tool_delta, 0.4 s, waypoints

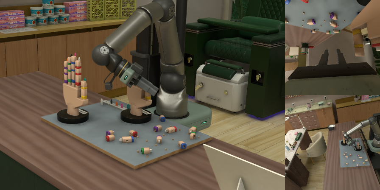R 55 499 1620, 84 52 -16, 18 2 98, 27. Base. Camera 670, 1 30 95, 100 -3 0

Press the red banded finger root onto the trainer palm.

R531495562460509473500 B500500500
